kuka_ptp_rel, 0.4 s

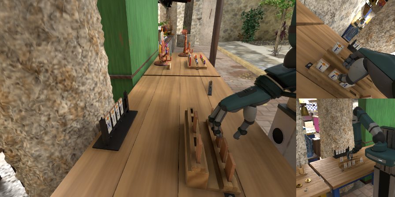R joints 89 45 142 -49 5, 86 -395 115, 6 -10 -99, -6 -99 9, 31, tips 15 24 124, 21 70 125, 4 70 125. Torso joints 791. Base. Camera 450 -548 387, -89 -16 -43, -15 99 -4

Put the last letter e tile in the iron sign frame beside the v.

PTP_REL {A1 -0.40, A2 1.96, A3 -1.08, A4 -0.86, A5 -0.08}
GRIP(20.8)
SET_thumb({thumb_x 0.1, thumb_y 4.9, thumb_z 0.0})
SET_index({index_x 0.1, index_y -5.5, index_z -0.1})
SET_middle({middle_x -0.1, middle_y -5.3, middle_z 0.1})
SET_base({forward 0.1, left 0.0, turn_left 0.06})
